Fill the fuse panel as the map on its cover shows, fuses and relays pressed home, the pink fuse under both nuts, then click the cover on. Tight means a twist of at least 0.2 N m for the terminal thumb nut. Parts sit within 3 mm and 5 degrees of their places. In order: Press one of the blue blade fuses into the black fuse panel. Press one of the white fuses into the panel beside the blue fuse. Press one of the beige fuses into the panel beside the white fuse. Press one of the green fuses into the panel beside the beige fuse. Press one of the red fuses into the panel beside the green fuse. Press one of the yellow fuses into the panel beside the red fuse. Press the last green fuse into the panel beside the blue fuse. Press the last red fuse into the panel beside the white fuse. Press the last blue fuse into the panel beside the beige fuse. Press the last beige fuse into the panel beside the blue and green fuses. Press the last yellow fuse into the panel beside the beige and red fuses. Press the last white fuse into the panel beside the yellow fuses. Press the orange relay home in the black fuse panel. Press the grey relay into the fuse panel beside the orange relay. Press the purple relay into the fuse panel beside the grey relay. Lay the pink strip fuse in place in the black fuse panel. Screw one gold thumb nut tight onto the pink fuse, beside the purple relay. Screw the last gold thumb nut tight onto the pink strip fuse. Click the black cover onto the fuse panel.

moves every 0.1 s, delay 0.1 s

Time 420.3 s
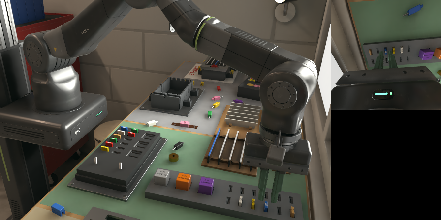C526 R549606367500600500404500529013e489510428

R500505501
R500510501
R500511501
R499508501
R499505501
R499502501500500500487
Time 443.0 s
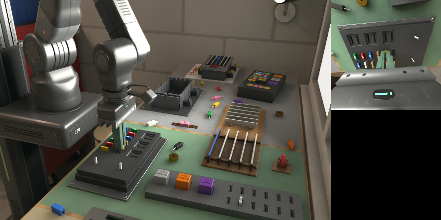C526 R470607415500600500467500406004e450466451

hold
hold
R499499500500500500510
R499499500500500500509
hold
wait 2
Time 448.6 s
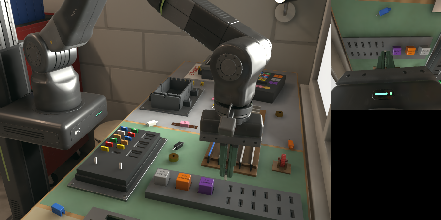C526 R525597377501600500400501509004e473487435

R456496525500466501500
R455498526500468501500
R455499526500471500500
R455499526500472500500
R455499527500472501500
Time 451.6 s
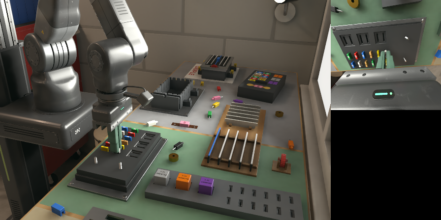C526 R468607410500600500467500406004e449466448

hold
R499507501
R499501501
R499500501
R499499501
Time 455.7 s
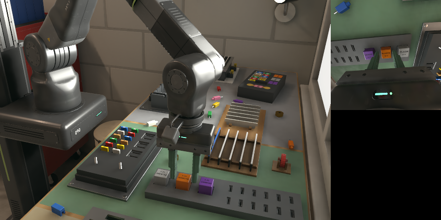C526 R509609384500600500404500530037e469484435

R500502501500500500463
hold
hold
hold
R499497501
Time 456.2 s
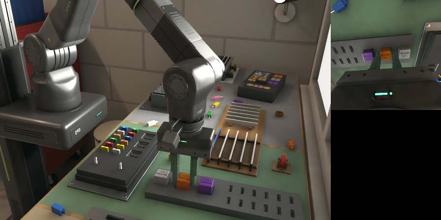C526 R509610384500600500404500530027e470484435

R499488501
R499477502
R496467509
R491464518500497500500
R487472526500481500500
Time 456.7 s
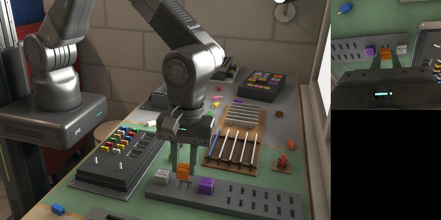C526 R508599387500600500404500529027e463476441

R485485532500465500500
R482493538500456500500
R480496542500452501500
R479498544500451501500
R479500544501452500500
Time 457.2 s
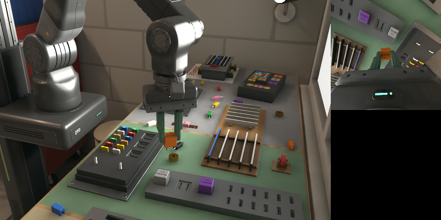C526 R500593403500600499406500467027e456468452

R480501540501452500500
R482502535500454500500
R484507533500466500500
R485512532500481500500
R490515521500492500500
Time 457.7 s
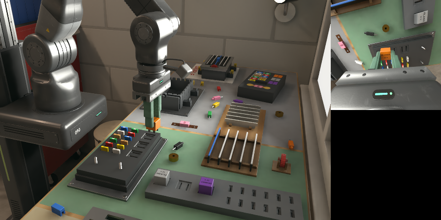C526 R490595424500600500460500408027e449462463

R495515509
R498510502
R500503500
hold
hold
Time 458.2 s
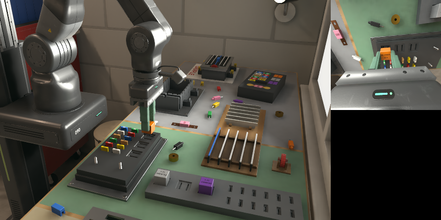C526 R487601430500600500467500406027e451463463

R499503500
R498506500
R498508500
R499510500
R500515500
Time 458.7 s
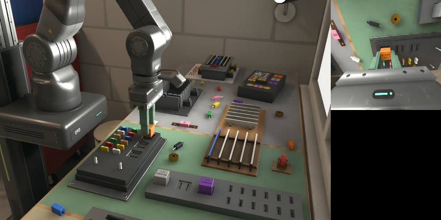C526 R487604430500600500467500406027e453464462

R499519500
R499519500
hold
R499508500500500501500
R499501500
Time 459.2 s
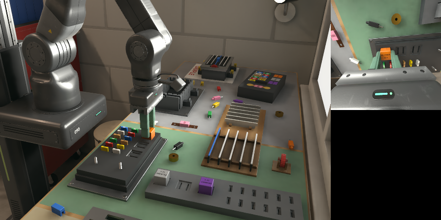C526 R487606430501600500467500406027e456466461

R499500501
hold
hold
R499500500500500501510
R499500500500500501508
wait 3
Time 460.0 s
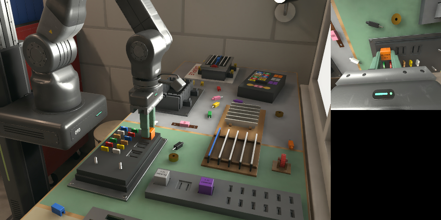C526 R487606430500600500467500406027e456466461

hold
R499494501
R499484501
R501478494500503500500
R504478481500508500503
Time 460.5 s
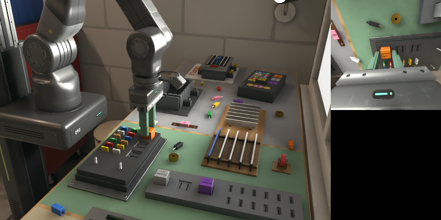C526 R487603430500600500467500406035e453464463

R506483472500519500500
R507490470500533500500
R507495469500542500500
R508498465500545500500
R509500463499546500500
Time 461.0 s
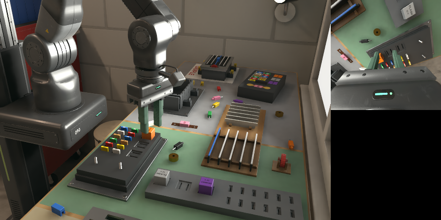C526 R490595416500600501428500430038e450464458

R508501463499546500500
R507501467500546500500
R506502472500546500500
R506507473499537500500
R506514472499521500500
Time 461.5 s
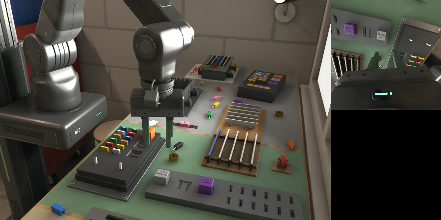C526 R494596397500600501401500510038e455470447

R505519477500508499500
R503518489500502499500
R500512498
R499505502499500500500
hold
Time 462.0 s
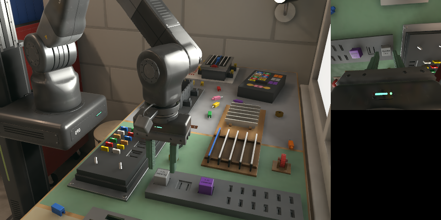C526 R497604388500600501404500530038e461477439

hold
hold
hold
R499505501
R499510501
R499511500
